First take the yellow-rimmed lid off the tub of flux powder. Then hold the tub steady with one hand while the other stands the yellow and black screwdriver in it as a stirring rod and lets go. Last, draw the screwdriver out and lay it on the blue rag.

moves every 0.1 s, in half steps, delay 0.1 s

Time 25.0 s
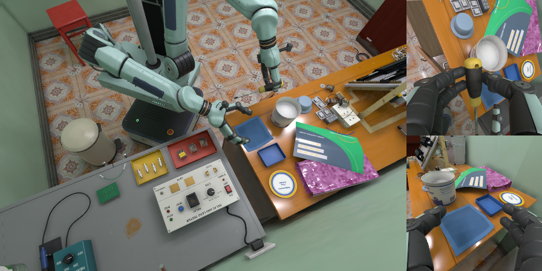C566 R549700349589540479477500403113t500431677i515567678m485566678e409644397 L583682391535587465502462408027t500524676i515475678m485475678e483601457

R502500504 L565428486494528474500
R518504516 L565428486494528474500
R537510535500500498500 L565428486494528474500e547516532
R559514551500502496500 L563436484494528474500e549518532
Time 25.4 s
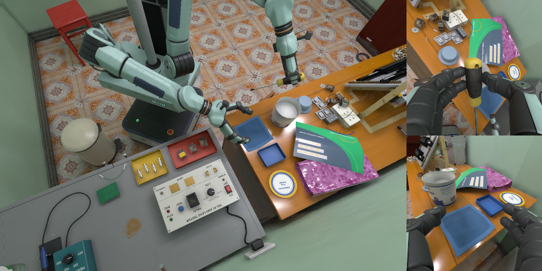C566 R551700352589540479477500403113t500431677i515567678m485567678e411645398 L597666387542578453476460412027t500524676i515475678m485475678e492603463

R570518562500502496500 L556444479494528474500e549520530
R577520569497500494500 L544456474494526474500e547522528
R579520569497500494500 L533468467494526474500
R580522563499500494500 L520484458494528474500
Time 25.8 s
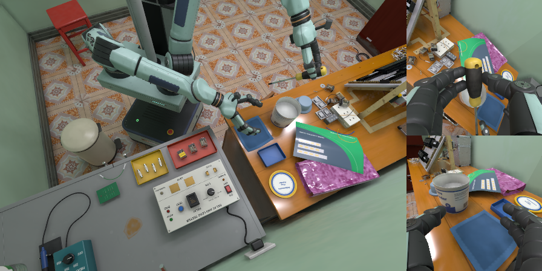C566 R566704365590537479477500403113t500431677i515567678m485567678e422652400 L608655382544568442451464421027t500524676i515475678m485475678e502608469

R583522554 L512496455494528474500
R579526529500500496500 L503506449494528474500
R575526507 L499508446494528474500
R564526492 L497510448494526476500
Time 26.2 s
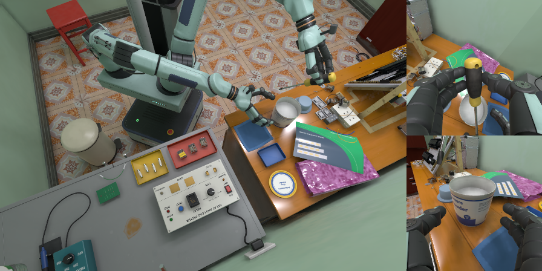C566 R583709374591535479477501403113t500431677i515567678m485567678e438661408 L611654372542557430430472435027t500524676i515475678m485475678e512614475

R553520491 L497510452494526478500
R539512488 L498508460494522480500
R529508491 L497508464494520482500
R516504495 L497506470497516486500
